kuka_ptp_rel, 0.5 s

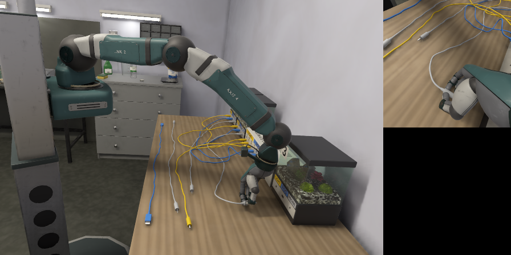R joints 50 78 50 62 -109, 414 -481 13, -41 -40 -82, 35 76 -55, 1, tips 17 35 106, 19 55 107, 6 45 62. Torso joints 718. Base. Camera -91 -897 491, 53 77 -35, 84 -54 8

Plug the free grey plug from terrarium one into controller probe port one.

PTP_REL {A1 -0.02, A2 -0.28, A3 0.03, A4 0.74, A5 0.04}
GRIP(12.3)
SET_thumb({thumb_x -1.7, thumb_y -19.4, thumb_z 4.8})
SET_index({index_x -3.2, index_y 22.2, index_z 8.6})
SET_middle({middle_x 0.0, middle_y -0.2, middle_z 3.2})
